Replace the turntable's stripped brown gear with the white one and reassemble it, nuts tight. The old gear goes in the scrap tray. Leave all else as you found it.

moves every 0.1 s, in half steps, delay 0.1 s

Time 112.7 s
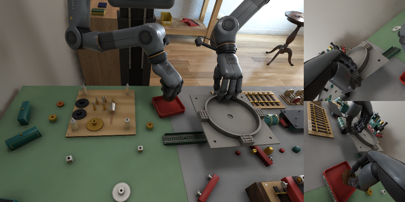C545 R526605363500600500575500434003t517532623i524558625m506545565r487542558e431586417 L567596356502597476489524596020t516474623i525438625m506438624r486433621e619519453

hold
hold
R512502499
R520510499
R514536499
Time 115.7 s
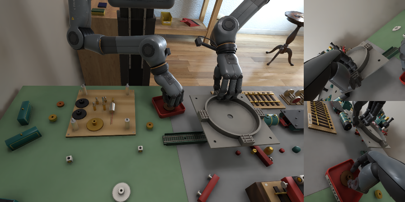C545 R529614363500600500575500434008t517529623i525563623m506544573r487541565e432586419 L567596356502597476489524596020t516474623i525438625m506438624r486433621e619519453

R502428500t500503500i500499500m500500501r500500499
R497436492502502500500t500498501i500501501m500500501r500500501
R490456479502506500500
R481476461500508500500
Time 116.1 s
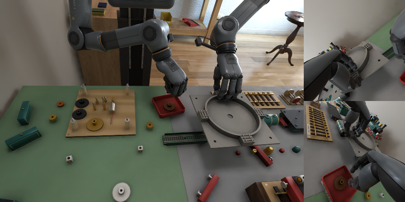C545 R529600362500600500574500433006t517531623i525563624m506544574r487540565e435585415 L567596356502597476489524596020t516474623i525438625m506438624r486433621e619518453

R472486442498508500500i500501500
R462490422500512500500
R455490407500516500500
R453492399500518500500
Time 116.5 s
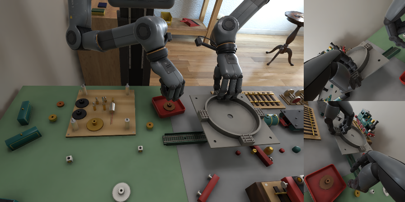C545 R523596350500600500570500428010t517528624i525565625m506544575r487540567e434583410 L567596356502597476489524596020t516474623i525438625m506438624r486433621e619519453

R448494393498520500500
R446496391498522500500
R446498391498522500500
R448500391498522500500
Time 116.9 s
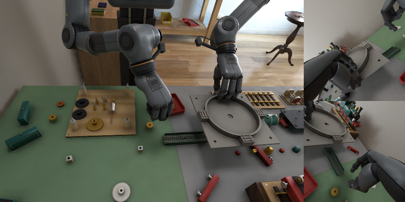C545 R513595327500600501558500419010t517528624i525565625m506544575r487540567e434578403 L567596356503597476489524596020t516474623i525438625m506438624r486433621e619519453

R448500391498522500500
R448502393498522500500
R449504397498520500500
R451504405498518500500
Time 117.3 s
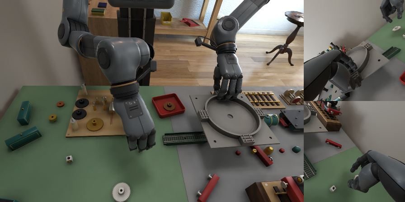C545 R502596304500600501545501411010t517528624i525565625m506544575r487540567e436571393 L567596356503597476489524596020t516474623i525438625m506438624r486433621e619519453

R458506417498514500500
R467510434498510500500
R475516454498510500500
R484532473498508500500
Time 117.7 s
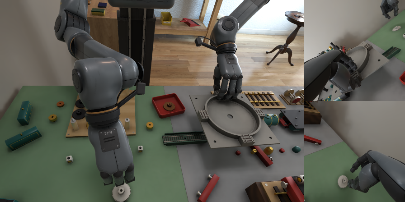C545 R493598286500600501535501406010t517528624i525565625m506544575r487540567e440562385 L567596356503597476489524596020t516474623i525438625m506438624r486433621e619519453

R493550488
R498556498
R500548502
R500534502
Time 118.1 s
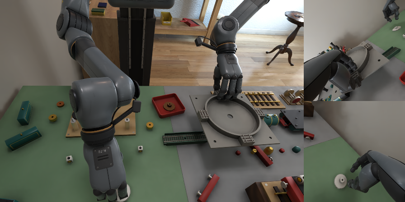C545 R491607282500600501532501405010t517528624i525565625m506544575r487540567e442561385 L567596356503597476489524596020t516474623i525438625m506438624r486433621e619519453

R500524502
R500514502
R498506502
hold
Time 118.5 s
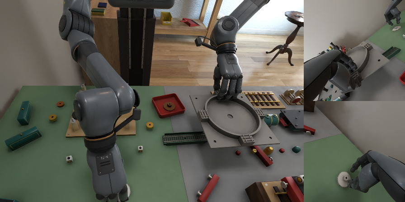C545 R492613282500600501532501405010t517528624i525565625m506544575r487540567e443562385 L567596356502597476489524596020t516474623i525438625m506438624r486433621e619519453

hold
hold
hold
R504518504
R506534506t500504500i500496500
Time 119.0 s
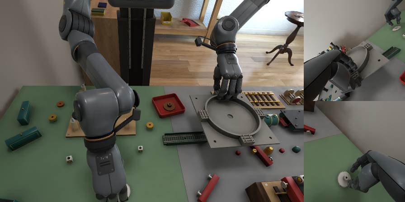C545 R492613282500600500532500405010t517528624i525565625m506544575r487540567e443562385 L567596356502597476489524596020t516474623i525438625m506438624r486433621e619519453

R506534506t500506500i499494500
R502522502t500506500i499494500
R498512500t500506500i499494500
Rt500502499i500497499
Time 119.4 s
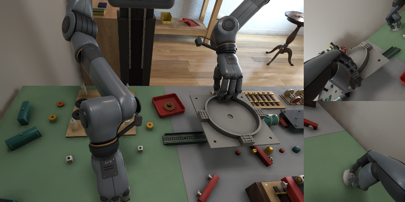C545 R493619283500600500532500405003t517532624i525560625m506544575r487540567e445562386 L567596356502597476489524596020t516474623i525438625m506438624r486433621e619519453

R498504502t501506498i500494498m500500499r500500499
Rt501509497i499491496m500500497r500500497
Rt502511497i499489496
R498500500m500500497r500500497
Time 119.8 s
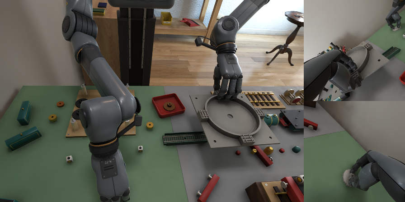C545 R493620283500600500532500405002t516533624i525559625m506544573r487540565e445562386 L567596356503597476489524596020t516474623i525438625m506438624r486433621e619519453

R498486500t502511497m500500497r500500497
R500468500m500500497r500500497
R500444500
R500426502t503511497m500500497r500500497e477494494
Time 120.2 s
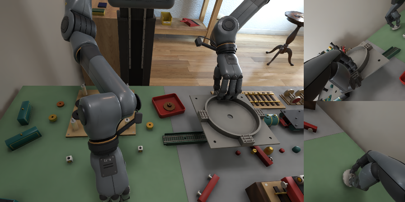C545 R493615283500600500532500405001t516534624i525558625m506544569r487540562e445563386 L567596356502597476489524596020t516474623i525438625m506438624r486433621e619519453

R502410502
R500408502500502500500
R497432514500506500500m500500497r500501498
R490464531500512500500
